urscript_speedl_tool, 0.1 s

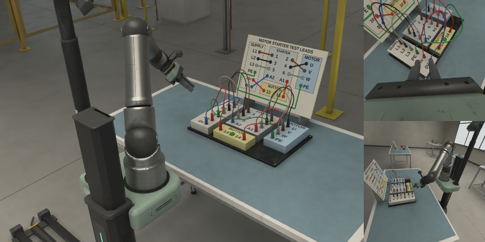R -16 825 1746, 70 71 -9, -13 1 -99, 21. Base. Camera 1888, -3 49 87, 100 7 0

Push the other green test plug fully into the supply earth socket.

speedl(in_tool([0.057, 0.178, -0.071, 0.29, -0.04, -0.42]), a=5)
rq_move(207)
set_base([0.000, 0.000, 0.00])
